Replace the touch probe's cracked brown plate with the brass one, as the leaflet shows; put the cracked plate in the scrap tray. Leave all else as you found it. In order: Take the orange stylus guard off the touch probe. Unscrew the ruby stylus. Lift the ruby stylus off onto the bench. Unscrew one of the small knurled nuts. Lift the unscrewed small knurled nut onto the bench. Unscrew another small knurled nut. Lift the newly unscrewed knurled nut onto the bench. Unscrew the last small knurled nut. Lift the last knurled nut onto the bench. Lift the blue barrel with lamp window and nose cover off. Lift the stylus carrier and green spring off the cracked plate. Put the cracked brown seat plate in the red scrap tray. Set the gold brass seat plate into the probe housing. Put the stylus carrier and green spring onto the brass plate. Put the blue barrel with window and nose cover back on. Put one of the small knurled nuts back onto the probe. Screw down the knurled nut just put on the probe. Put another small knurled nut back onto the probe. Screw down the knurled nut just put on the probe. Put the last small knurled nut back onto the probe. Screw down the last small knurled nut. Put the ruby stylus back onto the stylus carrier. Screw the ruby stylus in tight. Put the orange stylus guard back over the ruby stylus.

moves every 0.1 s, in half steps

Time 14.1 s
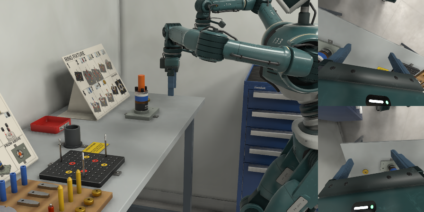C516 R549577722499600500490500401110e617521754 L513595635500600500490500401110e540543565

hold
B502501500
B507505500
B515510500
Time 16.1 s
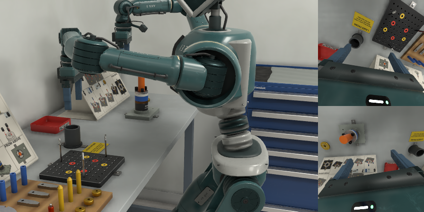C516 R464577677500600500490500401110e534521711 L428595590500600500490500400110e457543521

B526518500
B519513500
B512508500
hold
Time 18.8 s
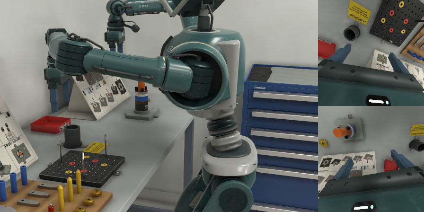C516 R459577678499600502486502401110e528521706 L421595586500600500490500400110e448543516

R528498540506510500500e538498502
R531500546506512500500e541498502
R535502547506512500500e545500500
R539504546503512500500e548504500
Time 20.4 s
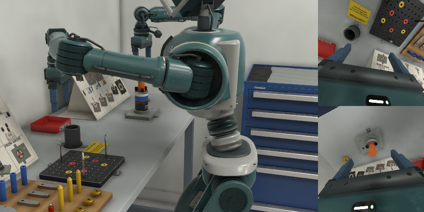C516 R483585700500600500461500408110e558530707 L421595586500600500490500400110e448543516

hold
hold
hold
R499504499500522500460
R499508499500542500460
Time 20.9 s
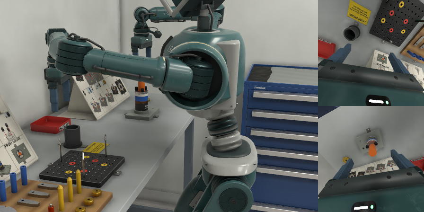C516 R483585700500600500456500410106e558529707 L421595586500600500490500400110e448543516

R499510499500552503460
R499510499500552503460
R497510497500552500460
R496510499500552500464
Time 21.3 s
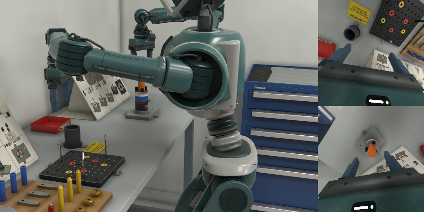C516 R483587700500600500426500433070e557527706 L421595586500600500490500400110e448543516

R497510500500552500500
R499510499500552500500
R499510499501550501500
R499512499501548501500
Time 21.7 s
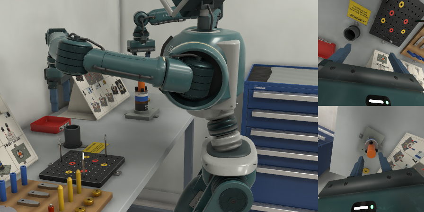C516 R482589700499600500406500466043e557525705 L421595586500600500490500400110e448543516

R499518499499540501500
R499524499499528501500e494492497
R500540500
R500550500
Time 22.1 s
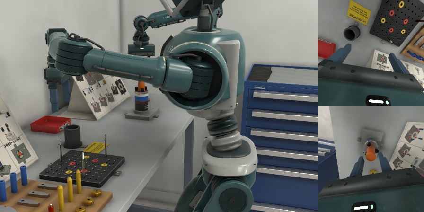C516 R482595700499600500401499487043e555524705 L421595586500600500490500400110e448543516

R500548500500500500500
R500536500
R499520499
R500506500500500500460
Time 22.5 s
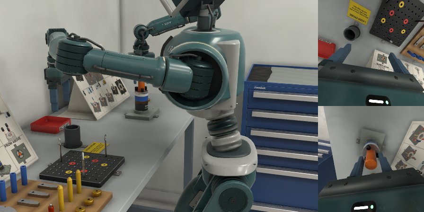C516 R482603699499600500401499487043e554526706 L421595586500600500490500400110e448543516

R500500500500500500460
R500498500500500500462
hold
hold
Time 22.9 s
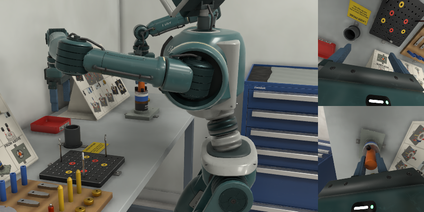C516 R482603700499600500401499487028e554526706 L421595586500600500490500400110e448543516

R500500500
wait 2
R500494500
R500490500
R500482500
R500478500
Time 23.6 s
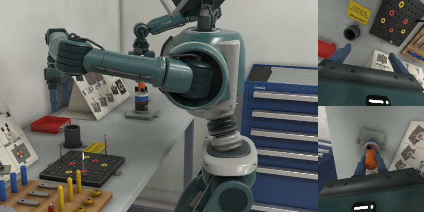C516 R482600699499600500401499487028e554525706 L421595586500600500490500400110e448543516

R500464500
R500450500
R500440500
R500440500500502500500
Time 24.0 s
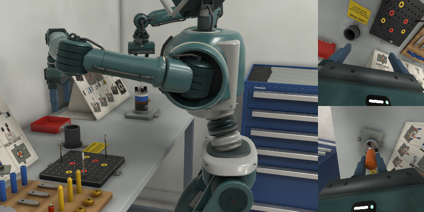C516 R482590699499600500401499487028e556523704 L421595586500600500490500400110e448543516

R499442496500510500500
R494448486500522500500
R486472469500532500500e485474490
R478502452500538500500
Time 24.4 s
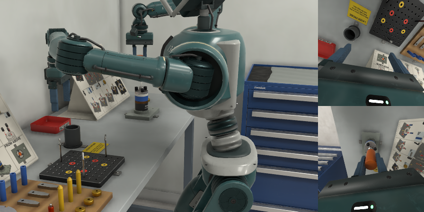C516 R480581695499600500400499505028e556519702 L421595586500600500490500400110e448543516

R472534435500542500500
R467556426500542500500
R465566422499542501500e426480499
R465568419499542501500e415474491
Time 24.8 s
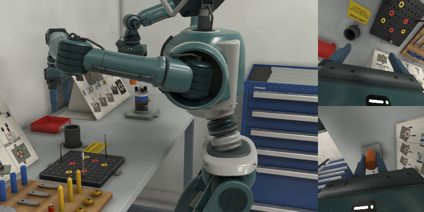C516 R473593679500600500406500535028e543515702 L421595586500600500490500400110e448543516

R465566419500542503500e405472481
R462566419500542503500e396472471
R462566419499542501500e389486469
R464566421497542503500e390512479
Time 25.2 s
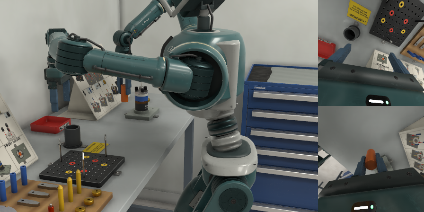C516 R466607662500600501421500562028e520509696 L421595586500600500490500400110e448543516

R465572425497542503500e394536489
R471578433497542503500e400552489
R479582453499540501500e418560497
R486578472500536503500e438562502
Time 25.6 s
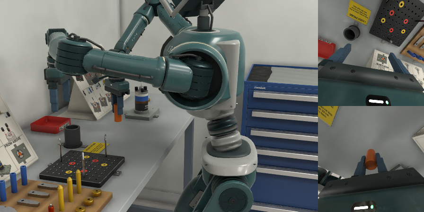C516 R461624650501600500443500582028e499519694 L421595586500600500490500400110e448543516

R493560490500524503500e460544500
R496538499e479524498
R499518501
R500506500500500500515
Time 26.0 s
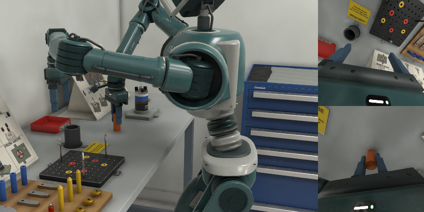C516 R460631649499600500449500586028e493525694 L421595586500600500490500400110e448543516

hold
hold
hold
hold
hold
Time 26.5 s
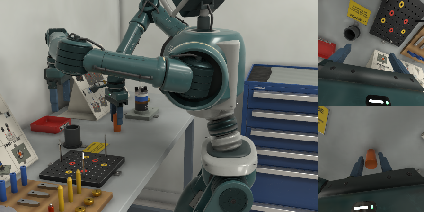C516 R460631649500600500449500586043e493525694 L421595586500600500490500400110e448543516

R500482500
R500462500
R500448500
R501442501500504500500
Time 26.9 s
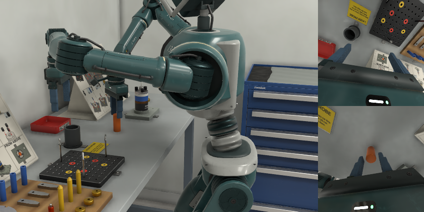C516 R460623649499600500449500586043e497522695 L421595586500600500490500400110e448543516

R504432510500532500500
R511424523500566500500
R519430543500588500500
R528440560499598499485
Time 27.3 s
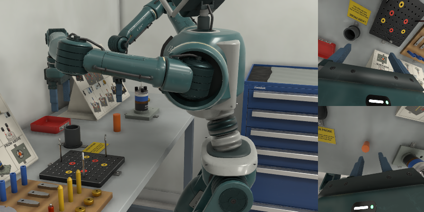C516 R463608655499600500496500600043e510517698 L421595586500600500490500400110e448543516

R532450572499602499500
R535456578500602500500
R535460581501602499500
R535460581500602497500
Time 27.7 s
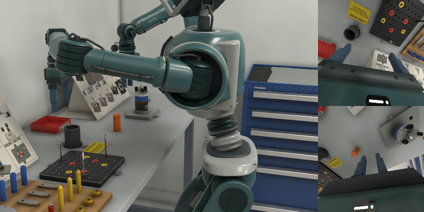C516 R470598672499600499565502576028e531518705 L421595586500600500490500400110e448543516

R536460582501604499500
R536460582501604499500
R536460582501602499500
R536466582501602496500
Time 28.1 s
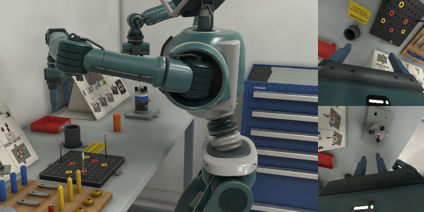C516 R478589689498600499599502510028e548516702 L421595586500600500490500400110e448543516

R532486575501604496500
R525512560501598499500
R514538537501574499500
R507556516501546499500
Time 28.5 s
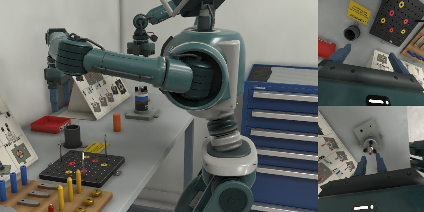C516 R482593699499600499587500450028e552510697 L421595586500600500490500400110e448543516

R503562506501522499500
R501560501
R500550500
R499538499
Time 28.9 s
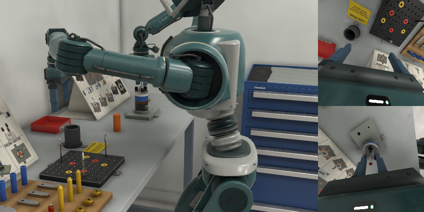C516 R482605700500600499584500445028e547512699 L421595586500600500490500400110e448543516

R500520500
hold
hold
R500500500500500500472
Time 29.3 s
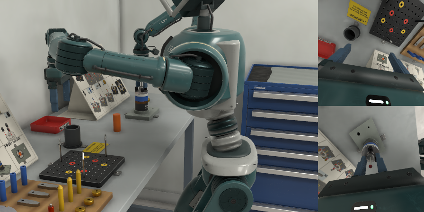C516 R482607699500600499584500445028e546513700 L421595586500600500490500400110e448543516

hold
hold
hold
hold
hold
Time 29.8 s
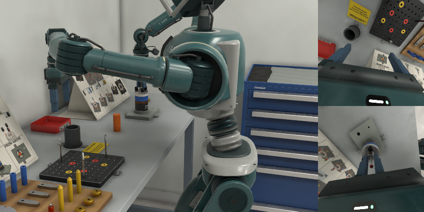C516 R482607699500600499584500445018e546513700 L421595586500600500490500400110e448543516

R500500500500454500500
R500500500500408500500
R500500500499388501500
R500500500499386501500
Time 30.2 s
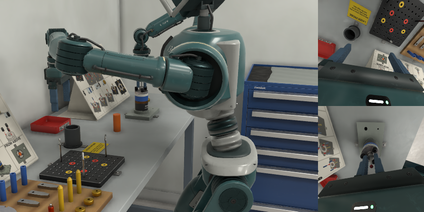C516 R482607700500600499600500505018e548517703 L421595586500600500490500400110e448543516

R499500499499386501500
R499500499500386500500
R497500500500386503500
R497500500499386501500
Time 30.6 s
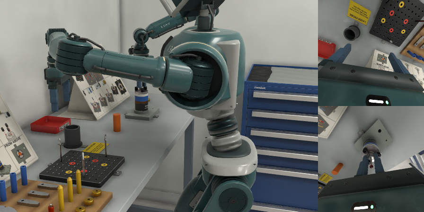C516 R482607700500600500563500578018e551523705 L421595586500600500490500400110e448543516

R499500499499386501500
R499500499499388501500
R499500499499388501500
R499500499497388500500
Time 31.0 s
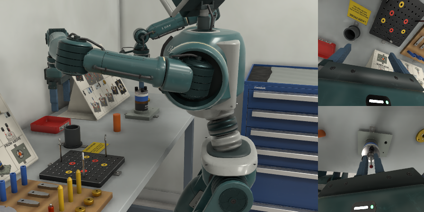C516 R482607700499600501486499599018e553527707 L421595586500600500490500400110e448543516

R499500499497386500500
R499500499499386499500
R500500497500388500500
R500500497499388501500
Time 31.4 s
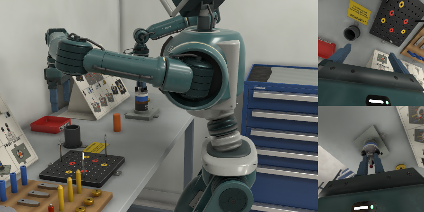C516 R482607700499600501417498556018e554531708 L421595586500600500490500400110e448543516

R500500497497386500500
R500500500499386499500
R500500500500386497500
R500500500500386500500
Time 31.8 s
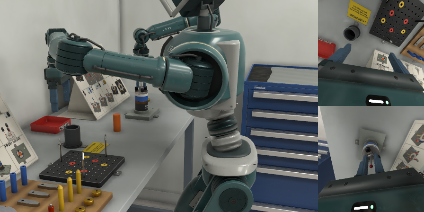C516 R482607700499600500403499477018e554533709 L421595586500600500490500400110e448543516

R500500500500386500500
R500500500500386500500
R500500500501386499500
R500500500500394500510
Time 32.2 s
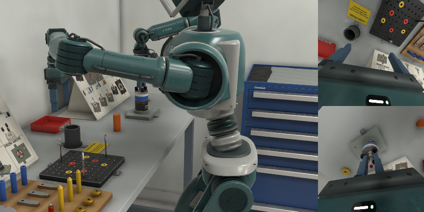C516 R482607699499600500451499413018e555535709 L421595586500600500490500400110e448543516

R500500500500432500500
hold
hold
R500500500500508500500
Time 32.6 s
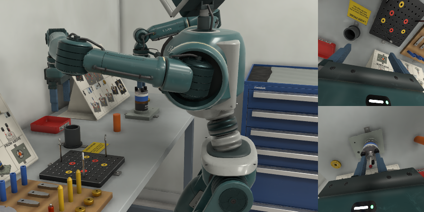C516 R482607700499600500469499405028e555536710 L421595586500600500490500400110e448543516

R500500500500546500500
R500500500500588500500
R500500500500608500500
R500500500500612500500
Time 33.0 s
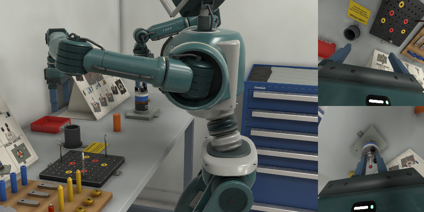C516 R482607699499600500420499441028e555534709 L421595586500600500490500400110e448543516

R500500500500614500500e499494499
R500500500500614500500
R500500500500614500500
R500500500500612500500
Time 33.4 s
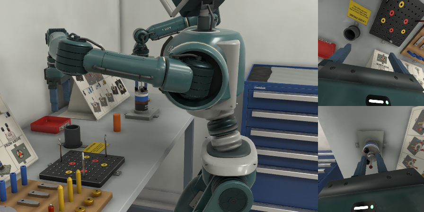C516 R482607699499600500402499520028e554533709 L421595586500600500490500400110e448543516

R500500500500612500500
R500500500500612500500
R500500500501614501500
R500500500501614501500
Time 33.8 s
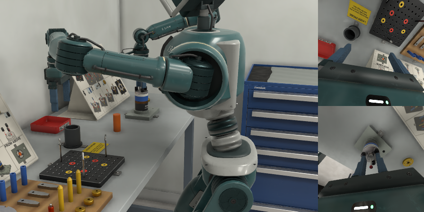C516 R482607700499600500448499585028e553530708 L421595586500600500490500400110e448543516

R501500499500612500500
R500500500500612500500
R500500500500612500500
R500500500500614500500
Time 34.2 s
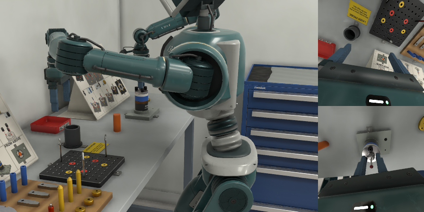C516 R482607699500600500527500596028e552526707 L421595586500600500490500400110e448543516

R500500500500614500500
R501500501500612500500
R500500500500612500500
R500500500500612500500
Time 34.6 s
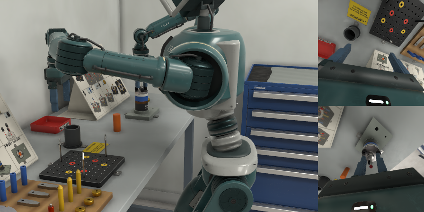C516 R482607699500600499589501545028e550522705 L421595586500600500490500400110e448543516

R500500500501612501500
R500500500500614500500
R501500499500614500500
R500500500500606500500
